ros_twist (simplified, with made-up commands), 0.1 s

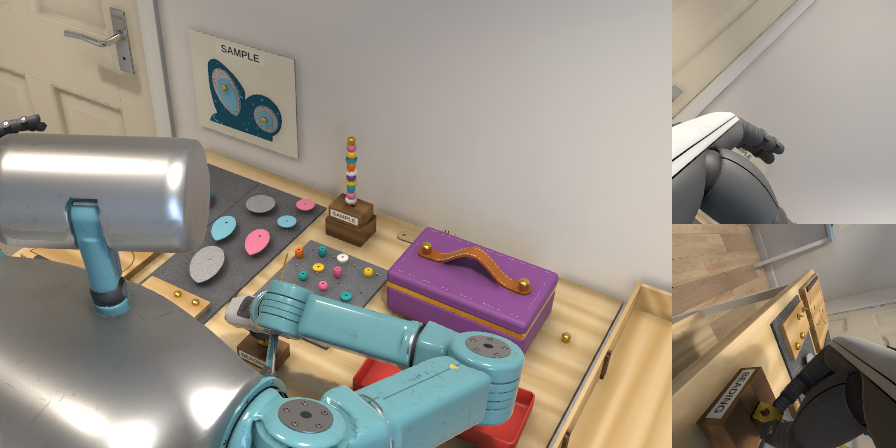R 434 60 50, 51 2 -86, 1 100 2, 4, tips 15 34 124, 15 61 125, 6 45 63. L 323 391 347, 48 -87 10, -83 -49 -26, 96, tips 15 12 123, 21 -106 124, 4 -106 125. Base. Camera -341 -551 1026, 68 41 -61, 52 -85 0

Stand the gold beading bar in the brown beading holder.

right_twist: {linear: {x: -0.016, y: 0.007, z: -0.008}, angular: {x: 0.05, y: -0.55, z: 0.02}}
right_gripper: {position: 0.000}
right_thumb: {thumb_x: 0.000, thumb_y: 0.000, thumb_z: 0.000}
right_index: {index_x: 0.000, index_y: 0.000, index_z: 0.000}
right_middle: {middle_x: 0.000, middle_y: 0.000, middle_z: 0.000}
left_twist: {linear: {x: 0.000, y: 0.000, z: 0.000}, angular: {x: 0.00, y: 0.00, z: 0.00}}
left_gripper: {position: 0.096}
left_thumb: {thumb_x: 0.000, thumb_y: 0.000, thumb_z: 0.000}
left_index: {index_x: 0.000, index_y: 0.000, index_z: 0.000}
left_middle: {middle_x: 0.000, middle_y: 0.000, middle_z: 0.000}
cmd_vel: {linear: {x: 0.000, y: 0.000}, angular: {z: 0.00}}
